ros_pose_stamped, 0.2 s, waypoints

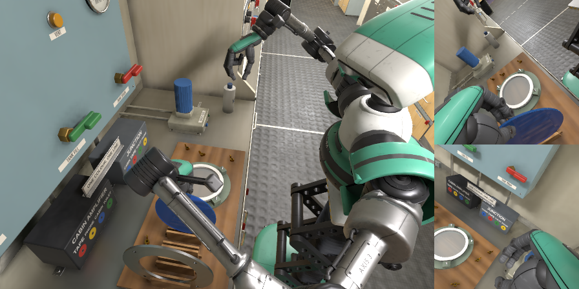R 417 -175 318, -6 24 -97, 97 26 0, 20, tips 15 29 125, 24 64 125, 6 64 126, -10 41 66, -22 39 59. L 469 259 212, -1 2 -100, -5 100 2, 0, tips 15 -40 123, 25 -52 124, 7 -52 125, -9 -41 58, -21 -41 52. Base. Camera 325 604 722, 14 -72 -68, -97 -23 4
right_pose: {position: {x: 0.4171, y: -0.1749, z: 0.3183}, orientation: {x: -0.605, y: -0.786, z: -0.075, w: 0.097}}
right_gripper: {position: 0.0199}
right_thumb: {thumb_x: 0.0151, thumb_y: 0.0294, thumb_z: 0.1245}
right_index: {index_x: 0.0238, index_y: 0.0644, index_z: 0.1254}
right_middle: {middle_x: 0.0063, middle_y: 0.0643, middle_z: 0.1256}
right_ring: {ring_x: -0.0100, ring_y: 0.0405, ring_z: 0.0658}
right_little: {little_x: -0.0215, little_y: 0.0393, little_z: 0.0593}
left_pose: {position: {x: 0.4693, y: 0.2589, z: 0.2120}, orientation: {x: 0.024, y: -1.000, z: -0.011, w: 0.003}}
left_gripper: {position: 0.0000}
left_thumb: {thumb_x: 0.0155, thumb_y: -0.0398, thumb_z: 0.1235}
left_index: {index_x: 0.0249, index_y: -0.0521, index_z: 0.1244}
left_middle: {middle_x: 0.0068, middle_y: -0.0523, middle_z: 0.1250}
left_ring: {ring_x: -0.0095, ring_y: -0.0407, ring_z: 0.0576}
left_little: {little_x: -0.0214, little_y: -0.0406, little_z: 0.0524}
base: {forward: 0.0000, left: 0.0000, turn_left: 0.000}

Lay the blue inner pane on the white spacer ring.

right_pose: {position: {x: 0.4174, y: -0.1755, z: 0.3180}, orientation: {x: -0.605, y: -0.786, z: -0.075, w: 0.098}}
right_gripper: {position: 0.0198}
right_thumb: {thumb_x: 0.0153, thumb_y: 0.0291, thumb_z: 0.1240}
right_index: {index_x: 0.0238, index_y: 0.0645, index_z: 0.1254}
right_middle: {middle_x: 0.0068, middle_y: 0.0641, middle_z: 0.1248}
right_ring: {ring_x: -0.0100, ring_y: 0.0406, ring_z: 0.0656}
right_little: {little_x: -0.0213, little_y: 0.0393, little_z: 0.0593}
left_pose: {position: {x: 0.4729, y: 0.2139, z: 0.2289}, orientation: {x: 0.025, y: -0.996, z: -0.081, w: 0.006}}
left_thumb: {thumb_x: 0.0210, thumb_y: -0.0787, thumb_z: 0.0999}
left_index: {index_x: 0.0189, index_y: -0.0331, index_z: 0.1144}
left_middle: {middle_x: 0.0037, middle_y: -0.0312, middle_z: 0.1117}
left_ring: {ring_x: -0.0105, ring_y: -0.0416, ring_z: 0.0568}
left_little: {little_x: -0.0214, little_y: -0.0415, little_z: 0.0506}
base: {forward: 0.0000, left: 0.0001, turn_left: 0.000}
